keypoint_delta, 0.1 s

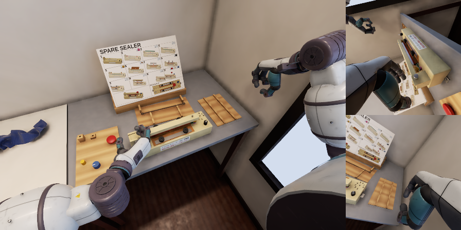R 351 416 504, 1 100 1, -17 -1 99, 10, tips 24 37 133, 26 80 136, 9 55 92. L -169 522 353, -51 32 80, -84 4 -55, 55, tips 22 -21 153, 33 -96 154, 9 -96 154. Base. Head -24 48. Camera 1497, 0 75 66, 100 0 0

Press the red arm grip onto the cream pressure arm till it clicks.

R500500500t500500500i500500500m500500500 L488486517501533477484526484t500500500i500500500m500500500 B500500500
